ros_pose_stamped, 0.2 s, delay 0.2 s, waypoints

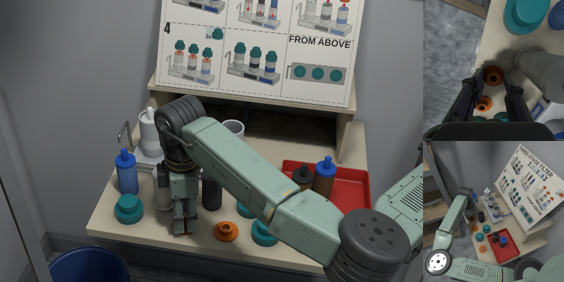R 688 204 31, 0 0 -100, 50 -87 0, 41. Base. Camera 398 799 791, 28 -71 -65, -93 -38 1
pose: {position: {x: 0.6878, y: 0.2044, z: 0.0312}, orientation: {x: 0.966, y: 0.259, z: -0.001, w: 0.001}}
gripper: {position: 0.0408}
base: {forward: 0.0000, left: 0.0000, turn_left: 0.000}

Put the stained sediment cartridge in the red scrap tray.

pose: {position: {x: 0.6942, y: 0.1857, z: 0.1059}, orientation: {x: 0.966, y: 0.259, z: -0.001, w: 0.000}}
gripper: {position: 0.0288}
base: {forward: 0.0002, left: -0.0001, turn_left: 0.000}
